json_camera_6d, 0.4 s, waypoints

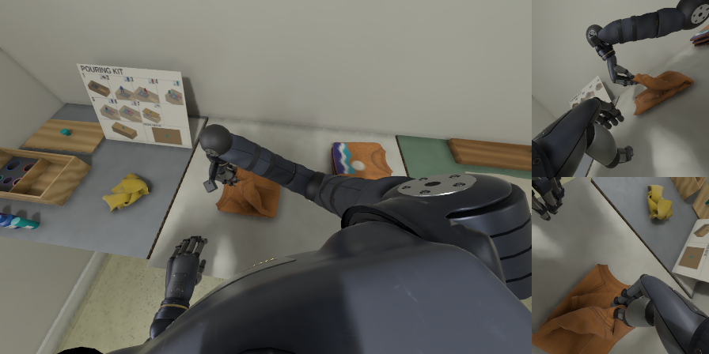R -106 14 609, 51 36 78, -86 13 50, 0, tips 16 41 126, 26 52 126, 5 50 126, -13 47 122, -28 49 109. L -185 222 520, 0 -4 100, 0 100 4, 47, tips 15 -16 124, 21 -77 125, 4 -78 125, -13 -78 122, -27 -80 110. Base. Head -25 60. Camera 639, 0 -50 -87
{"right": {"position": [-0.106, 0.014, 0.609], "rotation": [-0.080, 0.923, -0.376, -0.856, 0.130, 0.501], "gripper": 0.000, "thumb": [0.016, 0.041, 0.126], "index": [0.026, 0.052, 0.126], "middle": [0.005, 0.050, 0.126], "ring": [-0.013, 0.047, 0.122], "little": [-0.028, 0.049, 0.109]}, "left": {"position": [-0.185, 0.222, 0.520], "rotation": [1.000, -0.004, 0.000, 0.004, 0.999, 0.037], "gripper": 0.047, "thumb": [0.015, -0.016, 0.124], "index": [0.021, -0.077, 0.125], "middle": [0.004, -0.078, 0.125], "ring": [-0.013, -0.078, 0.122], "little": [-0.027, -0.080, 0.110]}, "base": [0.000, 0.000, 0.000], "head": [-0.437, 1.049]}

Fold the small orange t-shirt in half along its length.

{"right": {"position": [-0.121, 0.021, 0.624], "rotation": [-0.073, 0.938, -0.338, -0.811, 0.141, 0.567], "gripper": 0.000, "thumb": [0.017, 0.066, 0.115], "index": [0.020, 0.037, 0.120], "middle": [0.005, 0.043, 0.122], "ring": [-0.013, 0.047, 0.122], "little": [-0.028, 0.049, 0.109]}, "left": {"position": [-0.185, 0.222, 0.520], "rotation": [1.000, -0.003, 0.000, 0.003, 0.999, 0.037], "gripper": 0.046, "thumb": [0.015, -0.016, 0.124], "index": [0.021, -0.077, 0.125], "middle": [0.004, -0.078, 0.125], "ring": [-0.013, -0.077, 0.122], "little": [-0.027, -0.080, 0.110]}, "base": [0.000, 0.000, 0.001], "head": [-0.436, 1.049]}
